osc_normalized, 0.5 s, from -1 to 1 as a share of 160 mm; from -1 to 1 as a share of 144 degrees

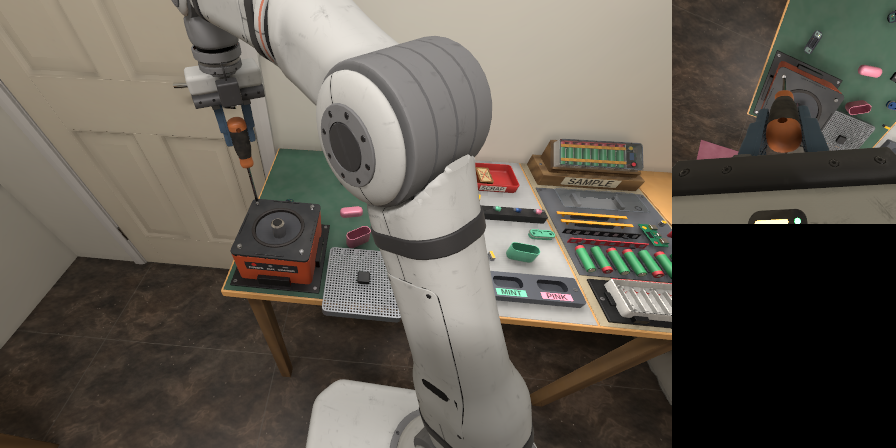R 468 407 273, 0 0 -100, 51 -86 0, 31. Base. Head 8 48. Camera 2 161 579, 66 9 -74, 14 -99 0

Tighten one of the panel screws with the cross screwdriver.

[-0.003, 0.001, -0.062, 0.000, 0.000, -0.014, 0.61, 0.000, 0.000, 0.000, 0.000, 0.000]
